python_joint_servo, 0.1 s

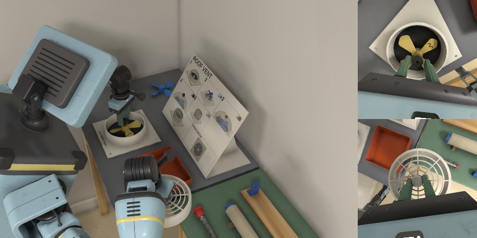R joints 124 82 -62 139 -77 87 -150, 378 -292 183, 37 23 -90, 50 -86 -1, 27. L joints 122 45 -85 114 -85 96 -169, 463 193 72, -1 0 -100, -85 -53 1, 36. Torso joints 366. Base. Camera 46 -972 1118, 38 66 -65, 86 -50 -1
right.servo_j([2.167, 1.432, -1.091, 2.433, -1.352, 1.517, -2.618])
right.gripper.move(0.027)
left.servo_j([2.133, 0.788, -1.483, 1.987, -1.492, 1.670, -2.951])
left.gripper.move(0.036)
torso.move(0.366)
base.move(0.000, 0.000, 0.000)

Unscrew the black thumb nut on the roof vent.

right.servo_j([2.169, 1.432, -1.090, 2.433, -1.351, 1.518, -2.618])
right.gripper.move(0.016)
left.servo_j([2.133, 0.789, -1.482, 1.987, -1.492, 1.670, -2.956])
